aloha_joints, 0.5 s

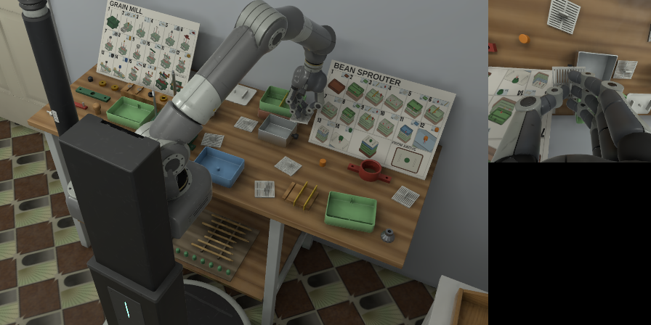R joints 26 47 18 82 -28 64 -119, 677 -132 144, -1 8 -100, -8 99 8, 0, tips 0 -12 175, 30 5 177, 0 11 179, -30 5 177. Torso joints 817. Base. Camera -669 -621 1282, 63 33 -70, 48 -87 2
[0.448, 0.822, 0.310, 1.433, -0.487, 1.111, -2.075, 0.00, 0.000, -0.012, 0.175, 0.030, 0.005, 0.177, 0.000, 0.011, 0.179, -0.030, 0.005, 0.177, 0.817, 0.000, 0.000, 0.000]

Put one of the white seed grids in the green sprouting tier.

[0.234, 1.023, 0.275, 1.076, -0.573, 1.270, -2.010, 0.00, 0.000, -0.007, 0.173, 0.030, 0.005, 0.176, 0.000, 0.004, 0.176, -0.030, 0.005, 0.177, 0.817, 0.000, 0.000, 0.000]
